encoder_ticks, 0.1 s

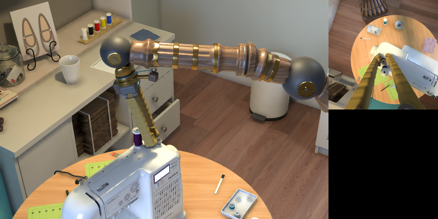R joints 1 49 36 2 111 5, 1040 -7 359, -27 3 -96, 11 99 0, 20. Camera 930 1357 1454, 4 -81 -59, -100 -3 -3
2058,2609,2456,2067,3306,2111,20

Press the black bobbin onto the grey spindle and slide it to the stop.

2058,2609,2460,2067,3303,2110,15
